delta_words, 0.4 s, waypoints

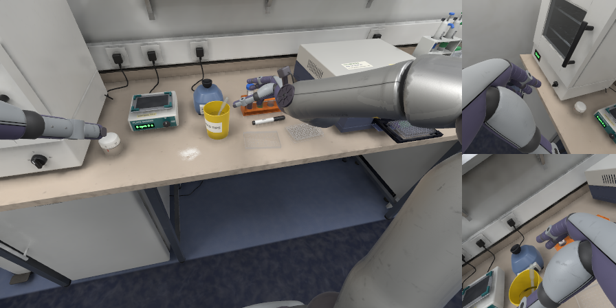R 43 342 583, -84 41 36, 40 1 92, 106, tips 17 -10 136, 28 112 138, 5 113 138, -11 31 88. L -210 156 176, 2 68 73, 99 -9 6, 106, tips 17 12 136, 28 -115 137, 6 -116 138, -18 -116 134. Camera 546, 0 72 70, 100 0 0

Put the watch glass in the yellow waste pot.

R right 27 up 16 near 21 tipnear 1t500500500i500499500m500500500r500500499 L tipaway 0
